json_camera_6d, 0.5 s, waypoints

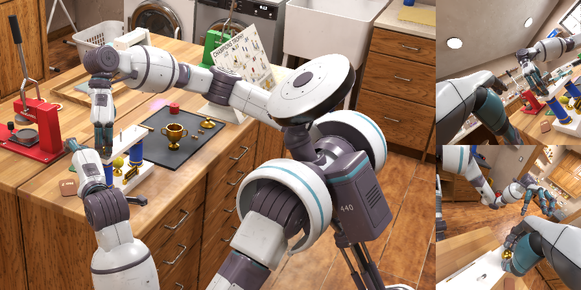R -331 4 1726, -9 86 51, 6 51 -86, 27, tips 21 34 153, 33 82 154, 9 82 154. L -355 74 1517, -43 21 88, 27 96 -10, 119, tips 21 14 152, 30 -130 154, 6 -130 154. Base. Camera 1081, 8 -86 -51
{"right": {"position": [-0.331, 0.004, 1.726], "rotation": [0.994, 0.045, 0.101, 0.064, 0.513, -0.856], "gripper": 0.027, "thumb": [0.021, 0.034, 0.153], "index": [0.033, 0.082, 0.154], "middle": [0.009, 0.082, 0.154]}, "left": {"position": [-0.355, 0.074, 1.517], "rotation": [0.861, -0.192, 0.471, 0.267, 0.959, -0.098], "gripper": 0.119, "thumb": [0.021, 0.014, 0.152], "index": [0.030, -0.130, 0.154], "middle": [0.006, -0.130, 0.154]}, "base": [0.000, 0.000, 0.000]}

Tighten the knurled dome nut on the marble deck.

{"right": {"position": [-0.330, 0.005, 1.728], "rotation": [0.994, 0.029, 0.103, 0.073, 0.517, -0.853], "gripper": 0.000, "thumb": [0.024, 0.063, 0.144], "index": [0.032, 0.068, 0.151], "middle": [0.008, 0.067, 0.149]}, "left": {"position": [-0.353, 0.073, 1.518], "rotation": [0.862, -0.191, 0.470, 0.266, 0.959, -0.097], "gripper": 0.119, "thumb": [0.021, 0.013, 0.152], "index": [0.030, -0.130, 0.154], "middle": [0.006, -0.130, 0.154]}, "base": [0.000, 0.000, 0.000]}
